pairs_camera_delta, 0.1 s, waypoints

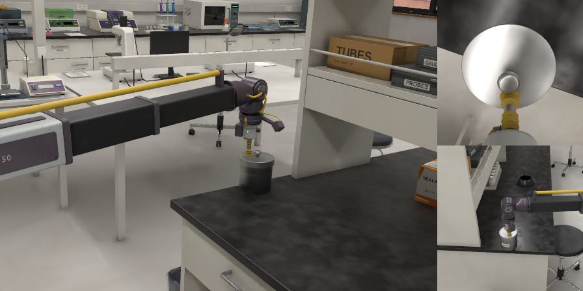R 87 27 1552, -5 95 31, -37 28 -89, 0. Camera 1403, 5 -95 -31

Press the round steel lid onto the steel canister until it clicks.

position x=-1 y=+10 z=+3
